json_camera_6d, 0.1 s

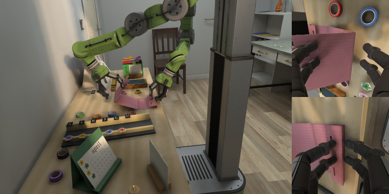R 48 1 1197, -47 82 31, 88 41 25, 13, tips 19 -15 147, 18 15 147, -18 14 147, -18 -15 147. L -166 -35 1093, 57 74 36, -82 55 16, 84, tips 19 50 146, 18 -50 146, -18 -50 147, -18 49 147. Base. Camera 503, -7 -91 -40
{"right": {"position": [0.048, 0.001, 1.197], "rotation": [-0.081, -0.394, 0.916, 0.878, 0.406, 0.253], "gripper": 0.013, "thumb": [0.019, -0.015, 0.147], "index": [0.018, 0.015, 0.147], "middle": [-0.018, 0.014, 0.147], "ring": [-0.018, -0.015, 0.147]}, "left": {"position": [-0.166, -0.035, 1.093], "rotation": [0.079, 0.391, -0.917, -0.820, 0.549, 0.163], "gripper": 0.084, "thumb": [0.019, 0.050, 0.146], "index": [0.018, -0.050, 0.146], "middle": [-0.018, -0.050, 0.147], "ring": [-0.018, 0.049, 0.147]}, "base": [0.000, 0.000, 0.000]}

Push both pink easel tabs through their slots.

{"right": {"position": [0.048, 0.001, 1.197], "rotation": [-0.081, -0.394, 0.915, 0.878, 0.406, 0.253], "gripper": 0.013, "thumb": [0.019, -0.014, 0.147], "index": [0.018, 0.015, 0.147], "middle": [-0.018, 0.015, 0.147], "ring": [-0.018, -0.014, 0.146]}, "left": {"position": [-0.163, -0.031, 1.095], "rotation": [0.088, 0.390, -0.916, -0.824, 0.546, 0.154], "gripper": 0.094, "thumb": [0.019, 0.056, 0.146], "index": [0.018, -0.056, 0.146], "middle": [-0.018, -0.056, 0.147], "ring": [-0.018, 0.056, 0.147]}, "base": [0.000, 0.000, 0.000]}
